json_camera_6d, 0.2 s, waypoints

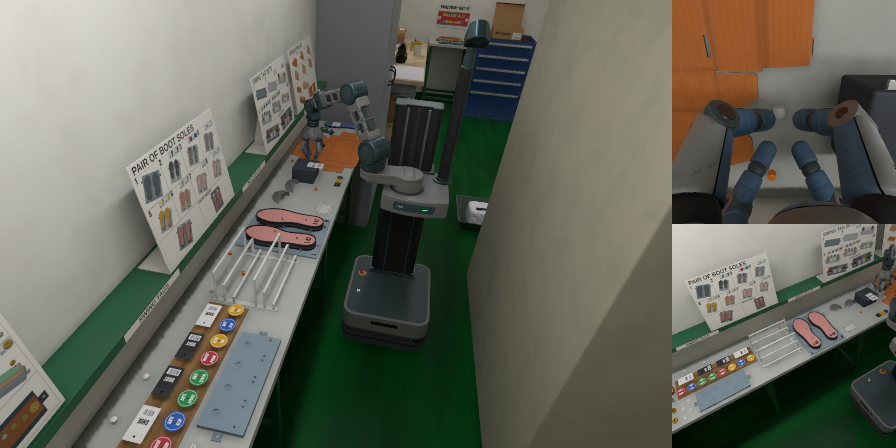R -122 -362 2183, -5 82 56, -83 28 -48, 31, tips 0 -25 157, 25 0 158, 0 25 158, -25 0 158. Base. Camera 1855, 5 -82 -56
{"arm": {"position": [-0.122, -0.362, 2.183], "rotation": [0.557, 0.491, -0.670, -0.829, 0.280, -0.484], "gripper": 0.031, "thumb": [0.000, -0.025, 0.157], "index": [0.025, 0.000, 0.158], "middle": [0.000, 0.025, 0.158], "ring": [-0.025, 0.000, 0.158]}, "base": [0.000, 0.000, 0.000]}

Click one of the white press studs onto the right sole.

{"arm": {"position": [-0.123, -0.350, 2.192], "rotation": [0.557, 0.493, -0.668, -0.829, 0.280, -0.484], "gripper": 0.032, "thumb": [0.000, -0.025, 0.158], "index": [0.026, 0.000, 0.158], "middle": [0.000, 0.025, 0.158], "ring": [-0.025, 0.000, 0.158]}, "base": [0.000, 0.000, 0.000]}
